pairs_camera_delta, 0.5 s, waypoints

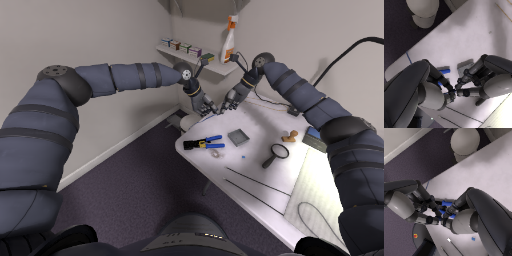R 135 -74 562, -50 87 1, -8 -6 100, 0, tips 15 41 125, 17 54 125, 7 45 63, -10 43 56, -22 42 51. L 108 -68 561, 77 64 8, 17 -7 -98, 0, tips 15 -37 124, 16 -55 126, 6 -44 71, -10 -40 63, -21 -40 57. Base. Head 2 50. Camera 1322, 0 -65 -76

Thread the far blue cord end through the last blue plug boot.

R: position x=+0 y=+0 z=+0 thumb thumb_x=+2 thumb_y=+12 thumb_z=-4 index index_x=+2 index_y=-11 index_z=-4 middle middle_x=+0 middle_y=+0 middle_z=+0 ring ring_x=+0 ring_y=+0 ring_z=+0 little little_x=+0 little_y=+0 little_z=+0 | L: position x=-5 y=+1 z=-2 thumb thumb_x=+0 thumb_y=-3 thumb_z=-1 index index_x=+1 index_y=+4 index_z=-1 middle middle_x=+0 middle_y=+0 middle_z=-2 ring ring_x=+0 ring_y=-1 ring_z=-2 little little_x=+0 little_y=-1 little_z=-2 | base forward=+0 left=+0 turn_left=+0.0
